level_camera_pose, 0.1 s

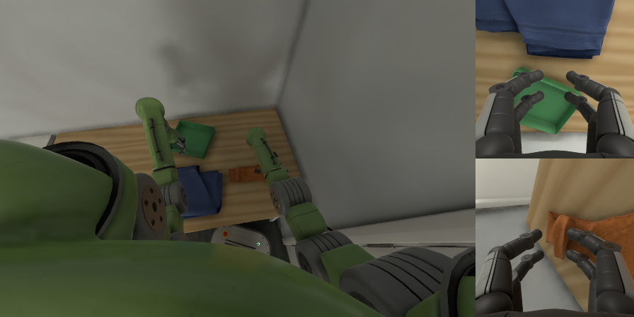R 206 736 284, 51 70 -50, -51 71 48, 35, tips 18 -25 147, 18 25 147, -18 25 146, -18 -26 146. L -295 639 395, 0 100 0, -99 0 -16, 32, tips 18 24 147, 18 -24 146, -18 -24 146, -18 24 146. Base. Camera 795, 0 88 48, 100 0 0
R552684321551570450449571548035t500500500i500500500m500500500r500500500 L426660349500600500401500484032t500500500i500500500m500500500r500500500 B500500500

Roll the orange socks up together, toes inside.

R551683321544579457443561555035 L426660349499600500401499484032i500499500r500501500
